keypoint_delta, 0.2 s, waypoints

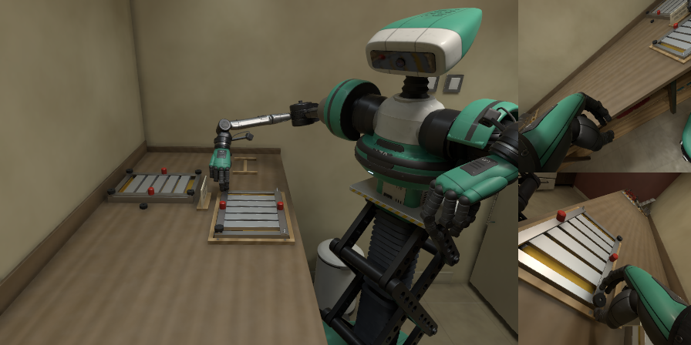R -115 521 1137, -1 100 -1, 0 -1 -100, 34, tips 15 22 125, 24 71 125, 6 72 126, -10 40 66, -21 39 59. L 318 288 474, 1 100 1, 100 -1 4, 16, tips 15 -31 125, 23 -61 126, 7 -62 126, -10 -40 66, -21 -39 59. Base. Camera 573, 1 38 93, 100 -3 0

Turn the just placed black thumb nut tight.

R501501499499500505499500496t500499500i500500500r500500500l499500500 L500500500505500500496500500t500500500m500500500r500500500l500500499 B500500500
